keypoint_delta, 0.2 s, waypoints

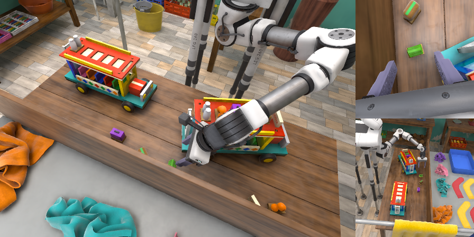R 54 566 263, -42 90 12, 26 -1 97, 66. Base. Camera 721, 5 82 57, 100 -6 0

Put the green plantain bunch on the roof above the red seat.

R495548503503499493497501494
